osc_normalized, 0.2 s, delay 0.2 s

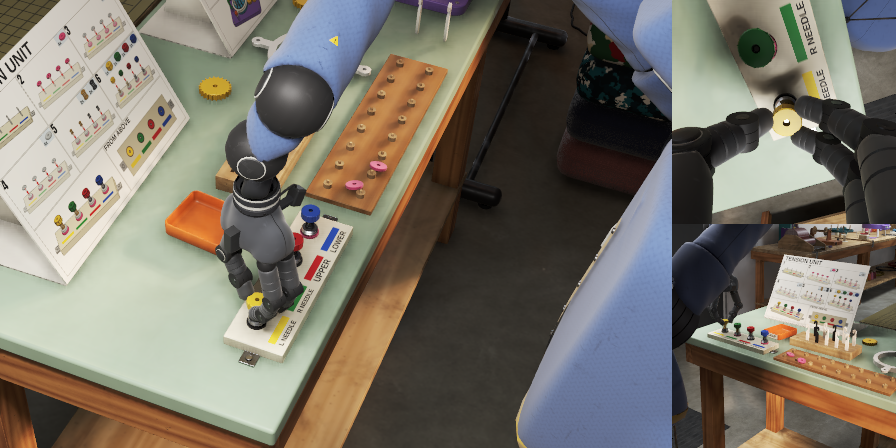R 539 238 931, 0 -1 -100, -98 19 0, 16, tips 0 -20 177, 15 19 177, -15 17 177. Base. Camera -86 1071 2071, 37 -62 -69, -82 -56 6

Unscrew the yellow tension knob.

[-0.006, 0.004, 0.001, -0.001, -0.001, 0.599, 0.99, 0.000, 0.000, 0.000, 0.000, 0.000, 0.000, 0.000, 0.000, 0.000, 0.000, 0.000, 0.000]
